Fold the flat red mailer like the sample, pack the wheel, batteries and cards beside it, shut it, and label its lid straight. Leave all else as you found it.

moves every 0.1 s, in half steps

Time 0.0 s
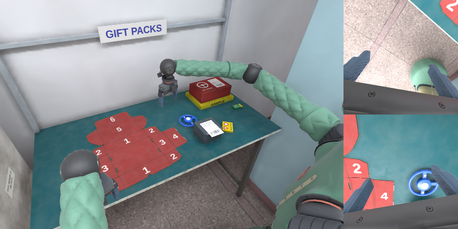C537 R496663489500600500565500576110e621626510 L446654323500600500565500576110e497626210

R503498501 L503496501
R503494501 L503494501
R503488501e488498495 L503488501e495486507
R504480500e488488495 L504480500e495476507
R504472500e488480495 L504472500e495468507
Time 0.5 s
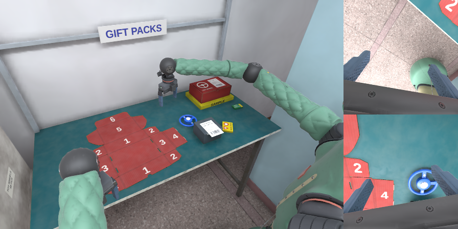C537 R496661489500600500565500576110e621624510 L446652323500600500565500576110e497624210

R503464501e487474494 L504464500e493460508
R503458501e485468494 L503456501e493454508
R502450499e487462494 L503448501e493448508
R503444501e487458494 L502444499e494446510
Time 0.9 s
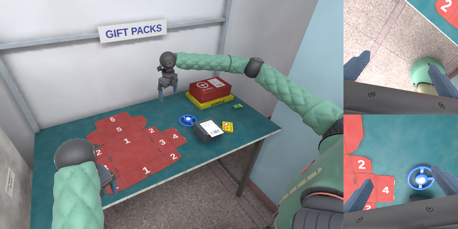C537 R496652489500600500565500576110e621615510 L446642323500600500565500576110e497615210

R504448500e487462494 L503448501e494450510
R503456501e487468494 L503456501e493456508
R503462501e485470494 L504460500e493458508
R502460499e485466494 L503458501e495452507
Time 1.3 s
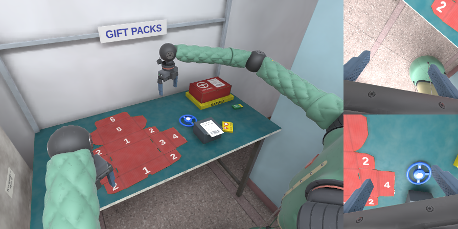C537 R496643489500600500565500576110e621606510 L446633323500600500565500576110e497606210

R503456498e487462494 L503454501e493450508
R504454500e487464494 L504454500e493452508
R503456501e485466494 L504456500e493452508
R503458501e485466494 L503456501e493450508
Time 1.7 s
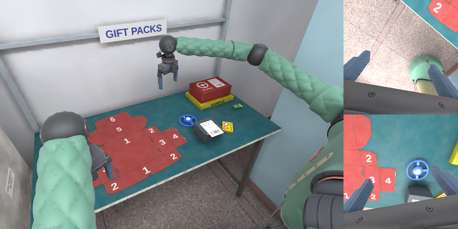C537 R496633489500600500565500576110e621597510 L446624323500600500565500576110e497597210

R503454501e485462494 L503454501e493448508
R503452501e487460494 L504452500e493448508
R504452500e485462494 L504452500e493448508
R504452500e485462494 L503450501e494446510
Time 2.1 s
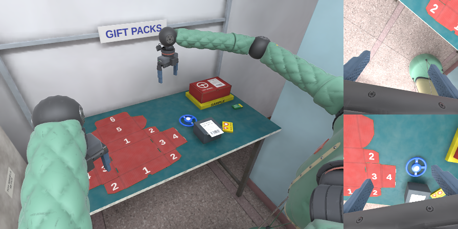C537 R496623489500600500565500576110e621587510 L446614323500600500565500576110e497587210

R504454500e484464493 L503452501e494450510
R503464501e484470493 L504462500e493458508
R503460501e484468493 L504458500e493456508
R502458499e484466493 L502456499e494452510
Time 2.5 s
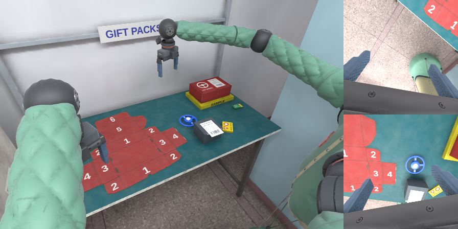C537 R496615489500600500565500576110e621578510 L446605323500600500565500576110e497579210

R504462500e485472494 L503462501e494456510
R504464500e485474494 L504464500e492458509
R503458501e484466493 L504458500e492454509
R503454501e484462493 L504454500e494448510
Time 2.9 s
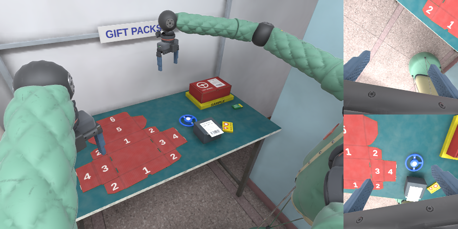C537 R496606489500600500565500576110e621570510 L446597323500600500565500576110e497570210

R504458500e484468493 L504458500e494452510
R504462500e484472493 L503460501e493456511
R504466500e484474493 L503464501e492458509
R503462501e484470493 L503460501e493456511
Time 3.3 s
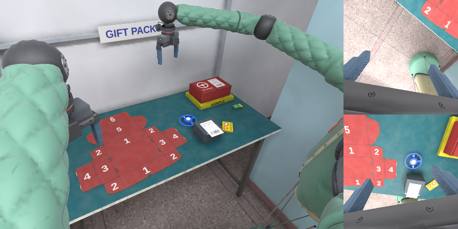C537 R497598489500600500565500576110e621562510 L446589323500600500565500576110e497562210

R503462501e484470493 L504462500e493456511
R504466500e484474493 L504466500e493458508
R504472500e485476494 L504470500e493460508
R503476501e484480493 L504476500e493464508
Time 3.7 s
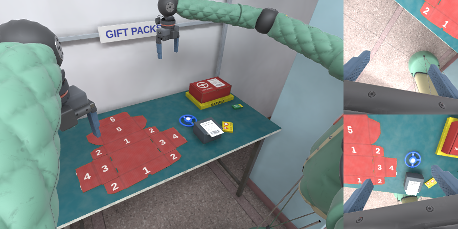C537 R496591489500600500565500576110e621554510 L446582323500600500565500576110e497555210

R503486501e484492493 L504486500e493476508
L503492501
hold
hold
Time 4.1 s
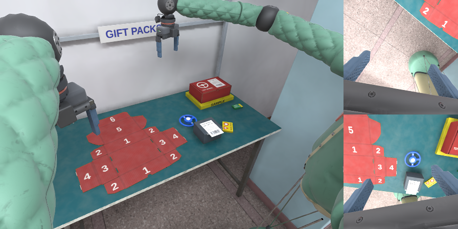C537 R496590489500600500565500576110e621553510 L446581323500600500565500576110e497553210

hold
hold
B500501499
R504496500 B498504497
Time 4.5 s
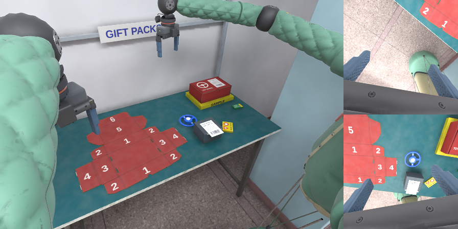C537 R497590489500600500565500576110e621553510 L446580323500600500565500576110e497553210

B496509494
B495515490
B494520486
B492525483
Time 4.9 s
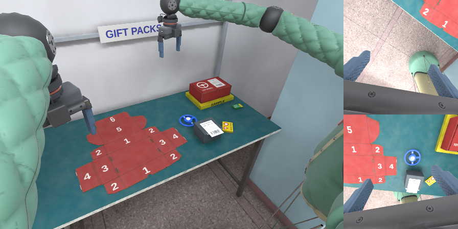C537 R499590487500600500568500574110e624552505 L443581323500600500568500574110e491553208

B490530480
B488533477
B487537474
B487541471
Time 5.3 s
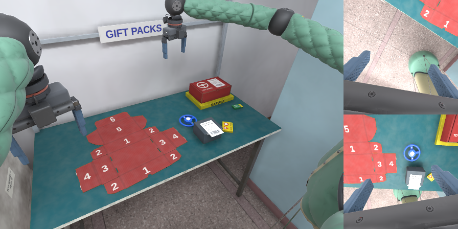C537 R505590483500600500573500568110e630553492 L437580324500600500573500568110e477553206

B486545469
B485547468
B484549466
B483550465
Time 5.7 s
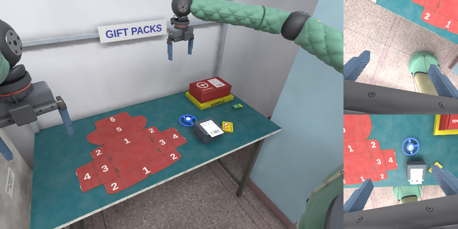C537 R512590477500600500580500561110e637553474 L428581325500600500580500561110e457553204

B483552464
B483552464
B483552464
B483551465
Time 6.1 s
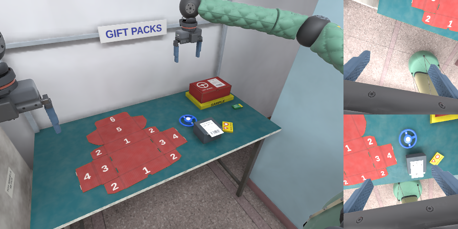C537 R520590470500600500586500551110e644553452 L419580328500600500586500551110e434553205

B484550465
B485548466
B485547468
B485544470
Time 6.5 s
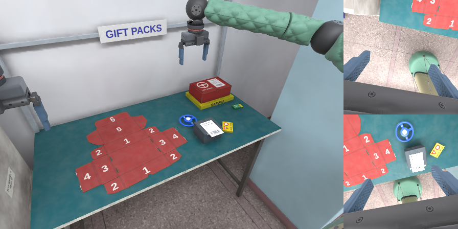C537 R526590462500600500591500542110e648553432 L411581332500600500591500542110e413553208

B486540472
B488538474
B489533477
B490528480
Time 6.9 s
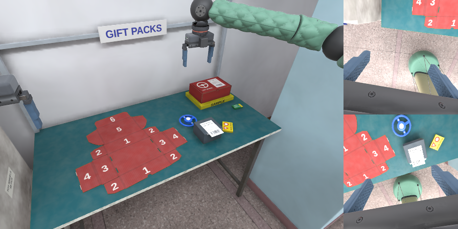C537 R529590456500600500594500535110e649553416 L405581335500600500594500535110e397553211

B492523484
B494519487
B495514490
B497509494
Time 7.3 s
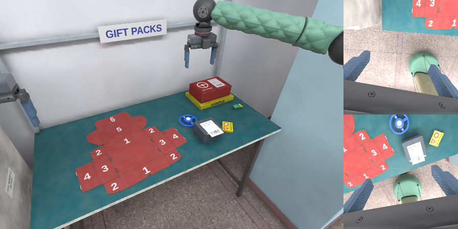C537 R531590453500600500595500532110e649553407 L403581337500600500595500532110e388552214

hold
hold
hold
hold
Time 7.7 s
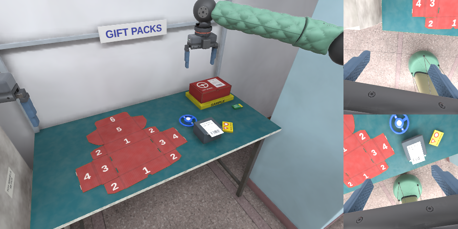C537 R532590453500600500595500532110e649553407 L403580337500600500595500532110e388553214

hold
hold
R498522488502498499460 L509524504500498500460
R495550480501496497460 L518554515499496503460
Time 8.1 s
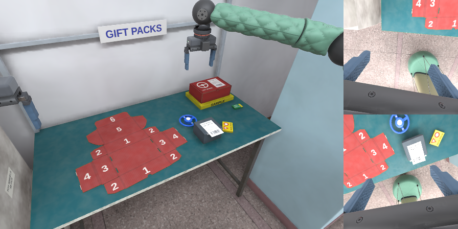C537 R531594451501600501594499533095e649553407 L404585337500600500594500533099e388553214

R491576473501494497460 L524580526498494504460
R486588467501492497460e478542506 L528594530498492504460e496486537
R484594463502492496460e475542505 L528602530498492505460e496484541
R483592461502492496460e473546506 L527602528500492504460e497484552
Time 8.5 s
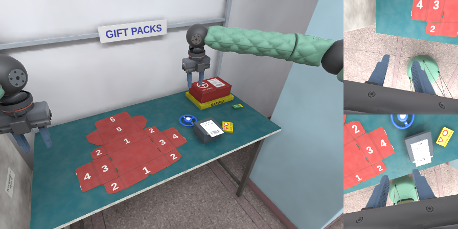C537 R527614445504600502592496538033e647562408 L409606344496600498592504538031e387552219

R485590460502492496460e472548504 L529600527499492503460
R485594460502492496474e470548503 L529602527500492504476
R486594462501492497500e468548504 L528602530500492504500
R484594463501492497500 L528604530498492504500
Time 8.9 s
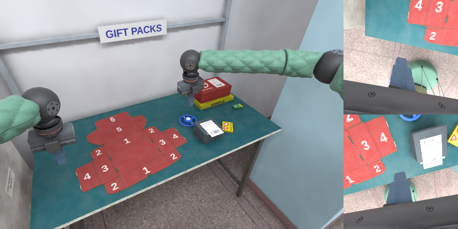C537 R523635437507600503590493543000e644571408 L415630351494600496590507544000e387550230

R485590465502492496500 L528600530498492504500e500488590
R484592463502492496500 L528600530500492504500e503492590
R484592463502492496500 L530600529500492504500e505500594
R486594462502492496500 L529602527500492504500e508510599
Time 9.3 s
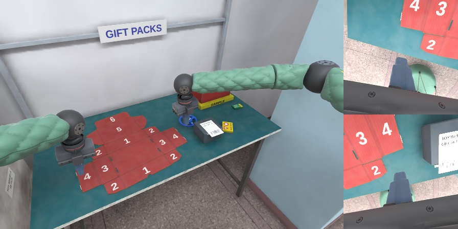C537 R519656429510599506587489549000e638580408 L421654358491599494587511549000e387549247

R486592464502492499500 L527600528500494504500e511512600
R485594465502492499500 L526602526499494503500e513520601
R488598470501494497500 L524604523499494503500e516534601
R488592479502496499500 L520602519499496503500
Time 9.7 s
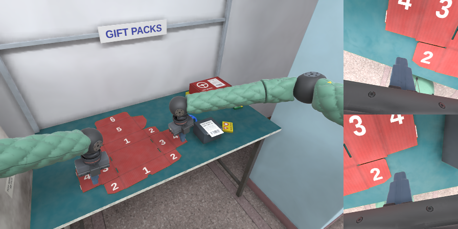C537 R515678422511599507584487553000e632591407 L426677364489599492584514553000e390553267

R494580485502498499500 L513586511e508560560
R496562489 L510566506501498502500e501572527
R498542492e475532493 L506544499e500562516
R502528496 L503528498e500548509
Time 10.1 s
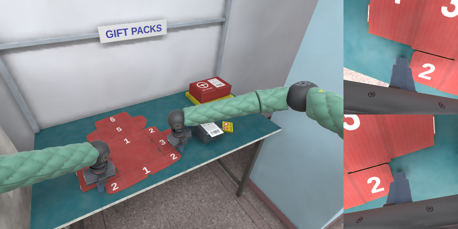C537 R514691421512599507583486553000e629600406 L427691365488599492583514554000e390566272

R501510502 L503512501e501528513
R503516498 L503514498e501528511
hold
R503506498
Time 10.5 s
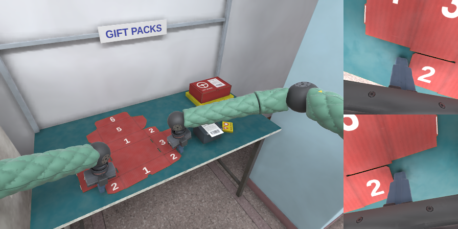C537 R514693421512599508583486553000e628600405 L427693365488599493583514554000e390570272

hold
hold
R500500496 L509502500e502512515
R496498493e486512496 L514500501e502520512
